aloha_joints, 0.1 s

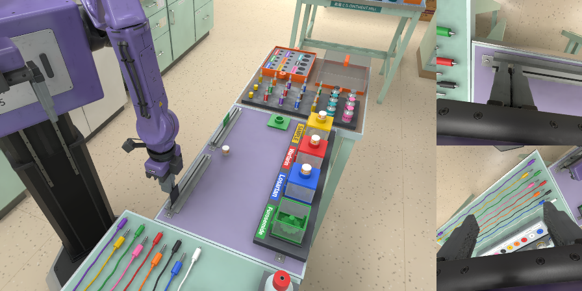R joints 143 29 72 112 104 103 -139, 356 -47 409, 0 0 -100, 0 100 0, 94. L joints 138 -12 6 131 38 -9 5, 350 194 71, 0 0 -100, -44 90 0, 7. Torso joints 822. Base. Camera 840 -46 704, -56 48 -68, 65 76 0
[2.409, -0.209, 0.113, 2.283, 0.667, -0.154, 0.093, 0.07, 2.494, 0.507, 1.263, 1.949, 1.813, 1.794, -2.424, 1.00, 0.822, 0.000, 0.000, 0.000]

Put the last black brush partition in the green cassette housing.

[2.565, -0.236, 0.073, 2.301, 0.678, -0.331, 0.155, 0.00, 2.494, 0.508, 1.264, 1.949, 1.814, 1.794, -2.423, 1.00, 0.822, 0.000, 0.000, 0.000]
